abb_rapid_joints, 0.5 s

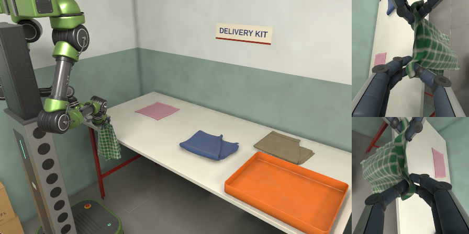R joints -26 -40 127 18 -75 3, 288 -62 961, 64 47 -60, 68 0 73, 0, tips 0 -10 144, 12 6 145, -12 5 146. L joints -30 -39 126 18 -74 6, 287 44 961, 64 -50 -59, -68 0 -73, 0, tips 0 6 145, 12 -5 147, -12 -5 147. Torso joints 773. Base. Camera -529 -1392 1704, 67 61 -43, 67 -75 -2
T_ROB_R: MoveAbsJ [-25.8,-40.4,127.0,18.0,-75.0,3.2], vmax, fine, tool0;
T_ROB_R: g_MoveTo 0.0;
T_ROB_R: Set_thumb [0.0,-10.4,144.3];
T_ROB_R: Set_index [11.5,5.8,145.1];
T_ROB_R: Set_middle [-11.5,4.5,146.5];
T_ROB_L: MoveAbsJ [-29.9,-39.4,126.2,18.5,-73.6,6.0], vmax, fine, tool0;
T_ROB_L: g_MoveTo 0.0;
T_ROB_L: Set_thumb [0.0,5.8,145.5];
T_ROB_L: Set_index [11.5,-4.8,147.4];
T_ROB_L: Set_middle [-11.5,-4.5,147.4];
Set_torso [773.0];
Set_base [0.0,0.0,0.0];

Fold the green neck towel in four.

T_ROB_R: MoveAbsJ [-16.6,-27.0,118.7,21.2,-88.2,-1.9], vmax, fine, tool0;
T_ROB_R: Set_thumb [0.0,14.8,129.9];
T_ROB_R: Set_index [11.5,-11.1,136.0];
T_ROB_R: Set_middle [-11.5,-16.5,134.6];
T_ROB_L: MoveAbsJ [-16.4,-26.9,118.4,22.4,-87.9,-3.3], vmax, fine, tool0;
T_ROB_L: Set_thumb [0.0,-22.0,128.2];
T_ROB_L: Set_index [11.5,18.8,134.5];
T_ROB_L: Set_middle [-11.5,19.0,133.9];
Set_base [0.1,0.0,0.0];
